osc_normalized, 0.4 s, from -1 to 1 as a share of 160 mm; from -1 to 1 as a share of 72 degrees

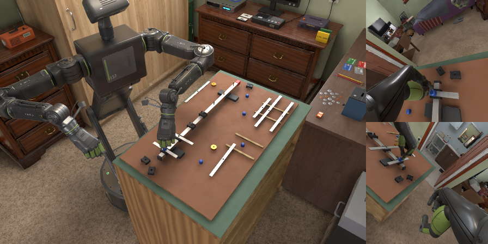R 402 -311 1012, 0 0 -100, 90 43 0, 15, tips 18 26 107, 17 68 107, 6 43 74, -10 40 66, -21 39 60. L 502 -41 962, 0 0 -100, -70 71 0, 0, tips 16 -54 120, 24 -51 126, 5 -41 120, -10 -41 61, -21 -40 56. Base. Camera 1237 -466 1926, -58 42 -70, 61 79 -3

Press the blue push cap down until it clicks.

[0.004, -0.001, -0.002, 0.000, 0.000, 0.000, 0.68, 0.000, 0.000, 0.000, 0.000, 0.000, 0.000, 0.000, 0.000, 0.000, 0.000, 0.000, 0.000, 0.000, 0.000, 0.000, 0.004, -0.002, -0.037, 0.000, 0.000, 0.000, 1.00, -0.008, 0.038, 0.010, 0.010, -0.022, 0.007, -0.005, -0.019, 0.007, 0.000, 0.001, -0.011, -0.005, -0.006, -0.009, 0.000, 0.000, 0.000]
